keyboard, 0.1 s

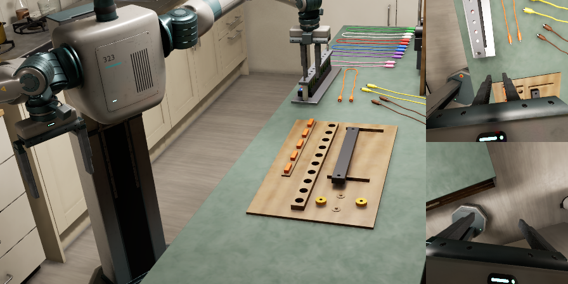R -429 693 1204, 0 100 0, -79 0 -62, 128. L 250 811 1969, 0 100 0, 93 0 -38, 31. Base. Camera 960, -5 47 88, 99 11 0

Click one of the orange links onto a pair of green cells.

L> a5 f8 s23 x3
